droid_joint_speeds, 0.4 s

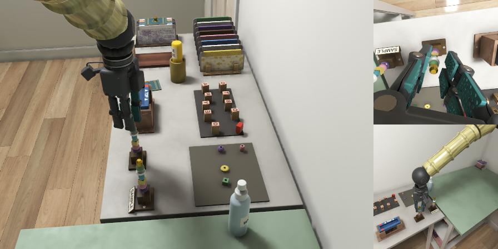R joints 135 31 28 107 -56 -53 -72, 726 -230 139, 0 0 -100, 91 42 0, 24. Torso joints 621. Base. Camera 331 -836 691, 54 56 -63, 70 -71 -2

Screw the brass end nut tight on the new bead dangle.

[-0.14, 0.26, 0.29, 0.03, -0.30, -0.25, -1.86, 0.78, -0.001, 0.000, 0.000, 0.000]
